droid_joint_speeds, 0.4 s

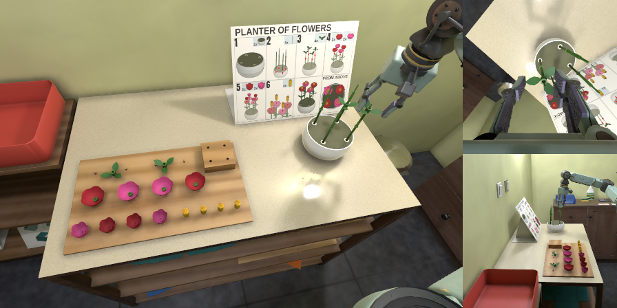R joints 65 105 -73 95 -77 98 -128, 739 -126 217, 13 2 -99, 31 95 6, 52. Torso joints 617. Base. Camera 229 197 629, 59 3 -81, 13 -99 6

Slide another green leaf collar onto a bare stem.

[-0.15, 0.02, -0.11, -0.21, 0.06, 0.15, -0.06, 0.59, 0.000, 0.000, 0.000, 0.000]
